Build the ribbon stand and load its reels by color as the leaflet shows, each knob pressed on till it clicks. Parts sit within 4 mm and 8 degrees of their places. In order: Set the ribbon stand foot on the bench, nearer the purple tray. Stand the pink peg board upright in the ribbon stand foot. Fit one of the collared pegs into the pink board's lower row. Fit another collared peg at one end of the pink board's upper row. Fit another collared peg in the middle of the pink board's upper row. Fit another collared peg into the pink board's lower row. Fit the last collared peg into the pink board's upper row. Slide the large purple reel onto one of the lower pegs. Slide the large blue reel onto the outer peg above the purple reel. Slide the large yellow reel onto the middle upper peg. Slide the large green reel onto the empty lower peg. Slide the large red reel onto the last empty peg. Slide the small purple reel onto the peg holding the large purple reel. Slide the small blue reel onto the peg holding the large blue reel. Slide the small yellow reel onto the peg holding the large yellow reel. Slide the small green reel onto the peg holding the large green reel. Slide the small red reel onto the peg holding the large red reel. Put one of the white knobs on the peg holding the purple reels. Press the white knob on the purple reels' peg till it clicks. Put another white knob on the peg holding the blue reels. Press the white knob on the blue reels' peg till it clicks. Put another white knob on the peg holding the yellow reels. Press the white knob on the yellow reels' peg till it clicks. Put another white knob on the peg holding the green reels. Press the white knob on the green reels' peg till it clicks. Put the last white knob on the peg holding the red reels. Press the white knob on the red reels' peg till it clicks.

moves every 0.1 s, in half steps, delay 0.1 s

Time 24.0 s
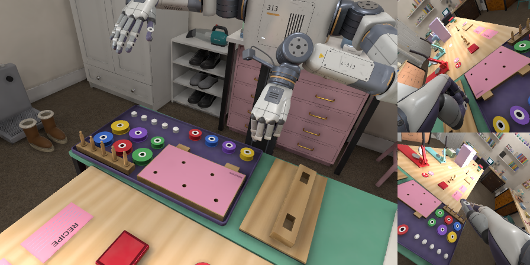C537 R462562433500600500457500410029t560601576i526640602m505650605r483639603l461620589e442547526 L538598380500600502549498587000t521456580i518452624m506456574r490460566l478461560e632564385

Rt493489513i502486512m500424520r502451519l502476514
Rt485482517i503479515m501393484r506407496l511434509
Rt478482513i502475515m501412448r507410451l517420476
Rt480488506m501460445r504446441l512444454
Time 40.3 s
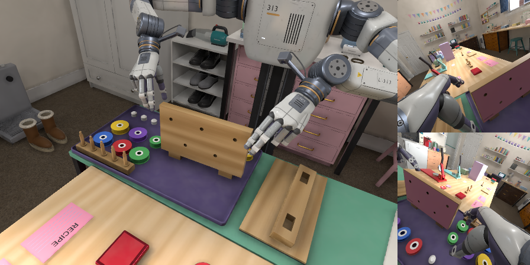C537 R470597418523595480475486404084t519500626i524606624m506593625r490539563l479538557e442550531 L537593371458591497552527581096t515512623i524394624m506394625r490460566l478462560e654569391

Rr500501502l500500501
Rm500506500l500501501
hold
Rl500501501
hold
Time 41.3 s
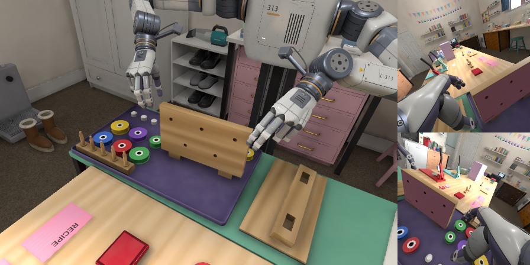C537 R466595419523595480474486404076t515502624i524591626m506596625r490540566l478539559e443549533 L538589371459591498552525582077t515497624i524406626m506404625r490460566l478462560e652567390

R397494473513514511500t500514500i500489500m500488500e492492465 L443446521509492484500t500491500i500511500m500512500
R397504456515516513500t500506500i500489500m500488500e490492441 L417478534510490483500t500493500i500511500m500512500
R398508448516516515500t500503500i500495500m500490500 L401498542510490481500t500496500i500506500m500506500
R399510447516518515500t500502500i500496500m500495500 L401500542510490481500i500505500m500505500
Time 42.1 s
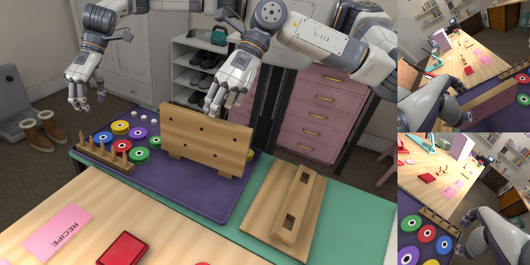C537 R425595405504600497456499410043t515517624i524575626m506576625r490540566l478539559e441548511 L509579384481598506544503590041t515481624i524425625m506425625r490460566l478461560e609554386

R479500488503504505500i500501500 L481500508501498498500t500502501i500499501m500500501r500500501l501500501
R495500497m500502500r500500501l500500501 Li500499500
Rt500499500 L500500502
Lm500499500
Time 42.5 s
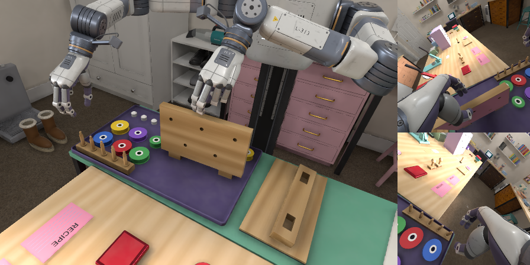C537 R419596402500600500453500412041t515519624i524575625m506574625r490540566l479539559e442547506 L503579386484598508543500590038t515479624i523426626m506426625r490460566l479461560e601552388

hold
hold
R500500500
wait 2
L501522498500500498500
L501544498
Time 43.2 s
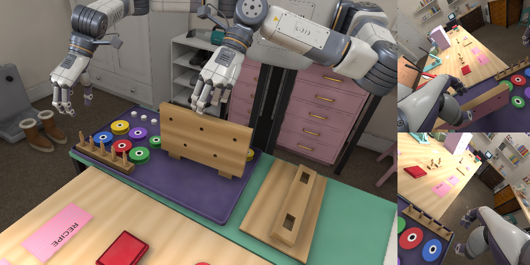C537 R419596402500600500453500412042t515518624i524575625m506575625r490540567l479539560e442547506 L503579386484598508543500590041t515481625i524425625m506425625r490460567l479461560e602552387

L501556498
L500552498
L500546500
L500536500
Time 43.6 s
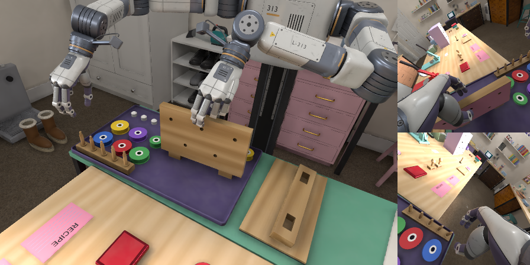C537 R419596402500600500453500412042t515518624i524575625m506575625r490540567l479539560e442547506 L504589385485599507543500590041t515481625i524425625m506425625r490460567l479461560e602557388

L500522500
L500508500
hold
hold
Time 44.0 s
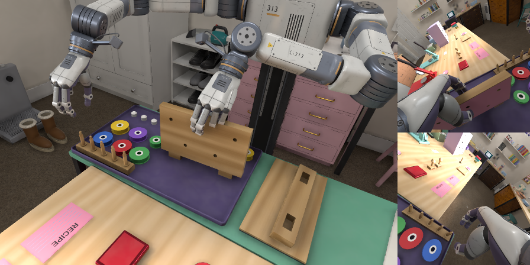C537 R419596402500600500453500412042t515518624i524575625m506575625r490540567l479539560e442547506 L504593385484599507543500590041t515481625i524425625m506425625r490460567l479461560e603560388

Lt500494500i500505500m500505500
hold
Lt500494500m500505500
Lt500495500i500505500m500505500
Lt500495500i500505500m500505500
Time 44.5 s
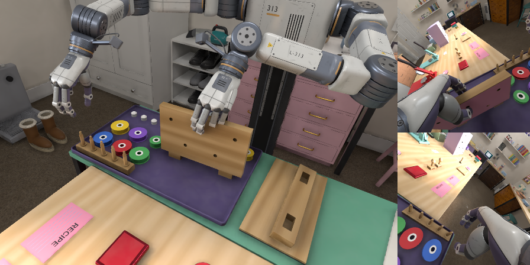C537 R419596402500600500453500412042t515518624i524575625m506575625r490540567l479539560e442547506 L504593386484599507543500590031t515476625i524430625m506430625r490460567l479461560e603560388

Lt500495500m500505500
Lt500495500i500505500m500505500
Lt500495500i500505500m500505500
Lt500494500i500505500m500505500
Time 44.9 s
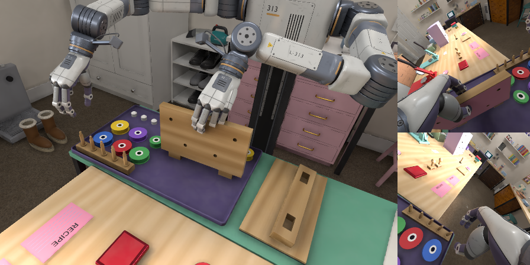C537 R419596402500600500453500412042t515518624i524575625m506575625r490540567l479539560e442547506 L504593386484599507543500590020t515471625i524435625m506436625r490460567l479461560e603560388

Lt500499500i500505500m500501500
Lt500489497i499504499m500504498r500500499l500500499
Lt502479493i499508497m500509496r500500497l500500497
Lt503472488i498511495m499512494
Lt503473489m499512494r500500497
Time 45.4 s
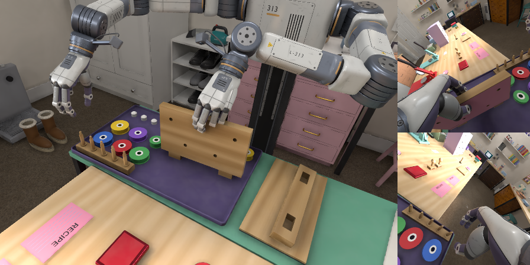C537 R419596402500600500453500412042t515518624i524575625m506575625r490540567l479539560e442547506 L504593386484599507543500590015t515469625i524438626m507438626r490460566l479461559e603560388

L500492500t502473489i498513495m499514494r500500497l501499497
L500476500r500500497
L501456498500498500500r500500497
L505438497500496500500t503474490r500500497l500500498e495464497
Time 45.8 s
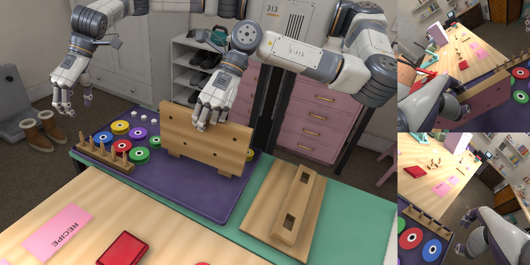C537 R419596402500600500453500412042t515518624i524575625m506575625r490540567l479539560e442547506 L504591385485599508543500590014t515467624i524438625m507438626r490460561l479460555e603560388

L517440492498488500500e501464496
L532454486498478500500r500499497l500500498e511470493
L544472477498470499500
L549484474498466499500
